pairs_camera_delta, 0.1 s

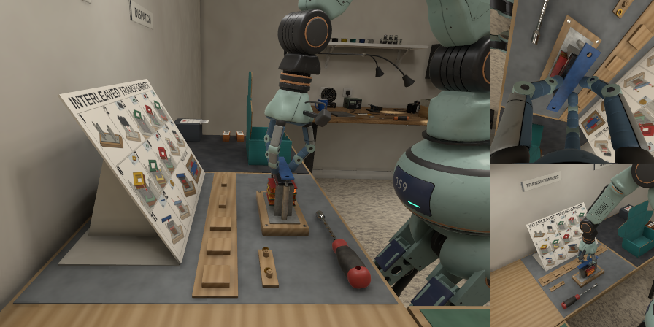R 72 0 626, -14 94 31, -99 -12 -7, 27, tips 0 -24 146, 17 11 149, -17 11 149. Base. Camera 311, 3 -95 -31

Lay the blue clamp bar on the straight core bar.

position x=+1 y=+1 z=+0 rotation rx=-0.4 ry=-0.5 rz=+1.4 grip=-15 thumb thumb_x=+0 thumb_y=+8 thumb_z=-3 index index_x=-1 index_y=-5 index_z=-1 middle middle_x=+1 middle_y=-5 middle_z=-2
